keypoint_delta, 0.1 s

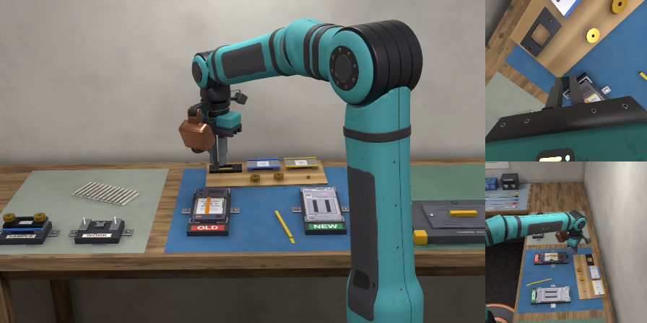R -73 621 1450, 0 100 0, 86 0 -51, 14. Camera 696, -1 40 92, 100 2 0

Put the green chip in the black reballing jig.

R437483444508500503492500495
